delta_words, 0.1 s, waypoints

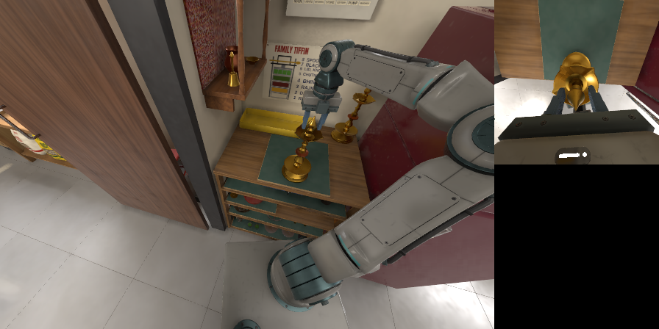R 240 373 505, 0 100 0, 99 0 -12, 44. Base. Camera 671, 0 76 65, 100 0 0

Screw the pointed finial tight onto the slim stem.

R left 1 down 1 near 1 tipaway 0 B500500500
